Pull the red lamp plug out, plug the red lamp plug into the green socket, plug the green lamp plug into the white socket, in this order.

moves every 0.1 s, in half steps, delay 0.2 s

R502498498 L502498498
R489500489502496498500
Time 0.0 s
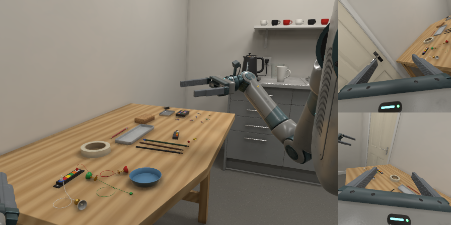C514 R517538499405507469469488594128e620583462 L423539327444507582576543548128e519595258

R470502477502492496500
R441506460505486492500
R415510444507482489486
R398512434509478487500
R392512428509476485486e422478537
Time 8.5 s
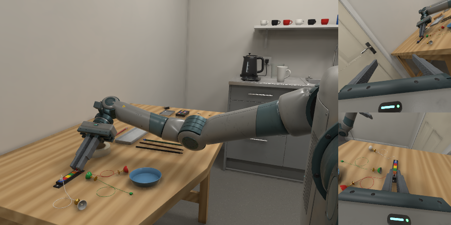C514 R425595439470557423407500536013e523571461 L423571327444507582576543548128e519627258

hold
R504498500500500500495
hold
R504498500500500500497
hold
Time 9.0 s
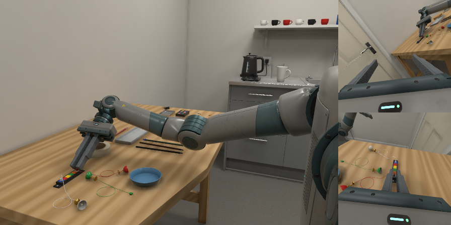C514 R425594439470558424407500536006e523570461 L423571327444507582576543548128e519627258

hold
hold
R504492498
R504488498500500500504
R502482498
R502476498
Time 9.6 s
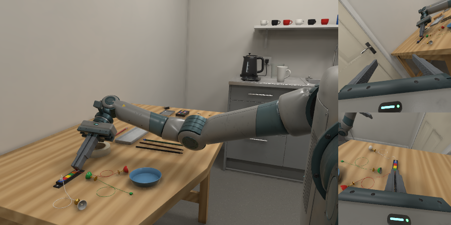C514 R425594439470558424407500536003e524571461 L423572327444507582576543548128e519627258

R501476494
R499482488
R496490482
R492494475
R492498473
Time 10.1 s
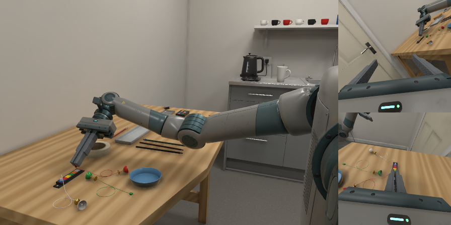C514 R424590437470558424407500536003e523569461 L423571327444507582576543548128e519627258

R492502475
R496504482
R497506488
R501506492
R502506496
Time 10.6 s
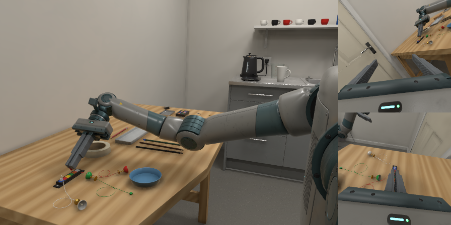C514 R422591433470558424407500536003e522570459 L423572327444507582576543548128e519627258

R502506498
R502506500
hold
R504504500
R504504500
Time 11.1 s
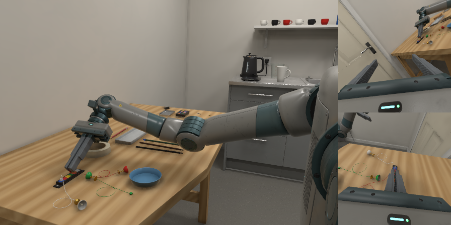C514 R422592432470558424407500536003e522571459 L423571327444507582576543548128e519627258

R504506500
hold
hold
hold
R504506498
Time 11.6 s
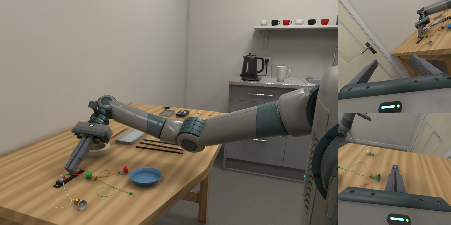C514 R422593432470557424407500536003e522571459 L423571327444507582576543548128e519627258

R504508498
R502510498
R502512500
hold
R504508500
hold
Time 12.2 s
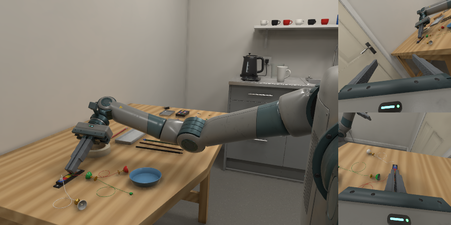C514 R422594432470557424407500536003e522572458 L423571327444507582576543548128e519627258

hold
R504504498
R504500498500500500510
hold
hold
R502496500
